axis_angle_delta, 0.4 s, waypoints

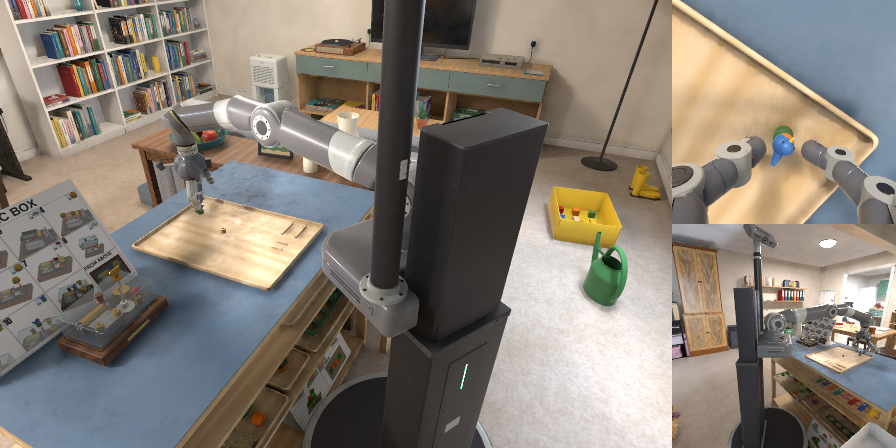R 778 281 849, -1 0 -100, 91 -42 -1, 31, tips 0 -28 176, 30 122 159, 0 26 178, -30 125 157. Base. Camera -539 561 1566, 72 -45 -54, -53 -85 0

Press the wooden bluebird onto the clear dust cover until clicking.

position: 0.0 -0.1 -1.7; rotation: 0.21 -0.92 0.33 0.2; gripper: 3.2; thumb: 0.0 0.0 0.0; index: 0.0 0.3 -0.3; middle: 0.0 0.0 0.0; ring: 0.0 0.0 0.0
base: 0.0 0.0 0.0
